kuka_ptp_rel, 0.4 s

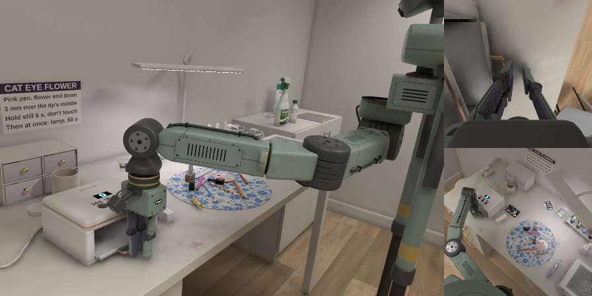R joints -80 89 85 59 -87 -94 121, 643 510 25, -1 0 -100, -99 17 1, 16. Torso joints 579. Base. Camera 233 1060 458, 39 -88 -28, -90 -43 9

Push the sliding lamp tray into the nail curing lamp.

PTP_REL {A1 0.43, A2 0.54, A3 1.36, A4 -0.58, A5 -1.13, A6 0.90, A7 0.07}
SET_torso({t1 3.0})
